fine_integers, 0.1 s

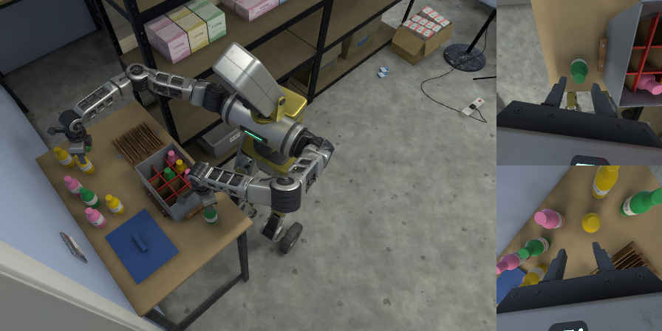R 485 -558 163, 15 -14 -98, -69 -72 0, 49. L 365 -27 159, 0 0 -100, -48 -88 0, 47. Base. Camera 714 424 1295, -42 -32 -85, -58 82 -2
48452,-55760,16301,28296,-11421,2929,4888,36493,-2698,15929,30397,-7843,-13,4715,0,0,0

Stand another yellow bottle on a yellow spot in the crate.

48689,-59803,16065,28257,-11391,2995,4888,36497,-2686,15926,30399,-7840,-22,4715,-1,0,3
